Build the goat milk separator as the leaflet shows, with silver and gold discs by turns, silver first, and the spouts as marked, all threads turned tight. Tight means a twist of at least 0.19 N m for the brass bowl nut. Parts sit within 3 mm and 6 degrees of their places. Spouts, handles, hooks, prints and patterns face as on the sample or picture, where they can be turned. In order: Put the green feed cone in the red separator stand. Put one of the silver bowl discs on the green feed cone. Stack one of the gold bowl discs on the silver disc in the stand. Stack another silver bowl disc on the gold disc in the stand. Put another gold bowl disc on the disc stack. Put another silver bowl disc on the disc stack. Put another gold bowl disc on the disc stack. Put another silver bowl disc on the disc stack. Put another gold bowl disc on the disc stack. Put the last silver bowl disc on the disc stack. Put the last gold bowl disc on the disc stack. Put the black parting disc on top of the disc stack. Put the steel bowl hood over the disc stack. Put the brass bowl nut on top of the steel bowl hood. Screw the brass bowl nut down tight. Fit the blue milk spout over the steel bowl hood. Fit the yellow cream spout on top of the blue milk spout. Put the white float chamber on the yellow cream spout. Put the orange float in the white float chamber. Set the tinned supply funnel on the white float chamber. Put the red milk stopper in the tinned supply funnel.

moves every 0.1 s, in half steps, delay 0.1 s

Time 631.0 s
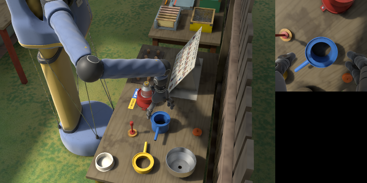C545 R524848544500600500586500551138t500419677i515579678m485580678e441713495

R499524496501506498500
R498510501
hold
hold
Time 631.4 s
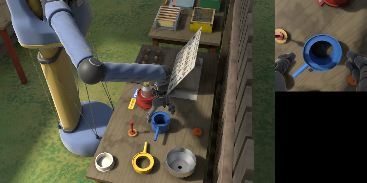C545 R524853543500600501588500548138t500419677i515579678m485580678e441715495

hold
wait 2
R501496504
R502498507
hold
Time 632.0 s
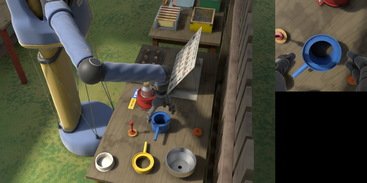C545 R524853543500600500588500548138t500419677i515579678m485580678e442715495

hold
hold
R498506501t500507500i500495500m500494500
R497516503
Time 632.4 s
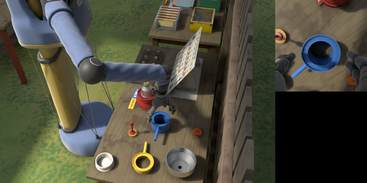C545 R525854543500600500588500548136t500420677i515579678m485579678e442715495

R497524503i500495500
R498524501i500495500m500495500e512510508
R498520501i500495500m500494500
R499512502t500501500i500495500m500494500
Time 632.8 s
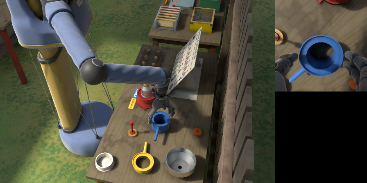C545 R525859543500600500588500548124t500425677i515572678m485571678e444717496

Rt500503500i500495500m500494500
Rt500504500i500494500m500494500
Rt500499500i500494500m500499500
Rt500504501i500496501m500496501
Rt500515502i500490501m500489501
